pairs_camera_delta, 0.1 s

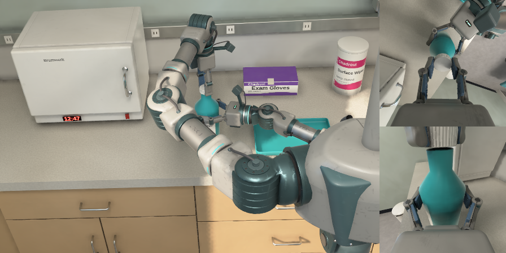R 45 -53 1670, -95 -9 29, 28 -62 73, 78. L 51 -126 1605, 8 78 63, 37 56 -74, 38. Camera 2061, -6 -78 -63

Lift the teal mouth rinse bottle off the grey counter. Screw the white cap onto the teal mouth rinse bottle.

R: position x=+0 y=-1 z=-1 grip=-10 | L: position x=+1 y=+4 z=+2 rotation rx=+0.3 ry=-1.3 rz=-0.9 grip=-38
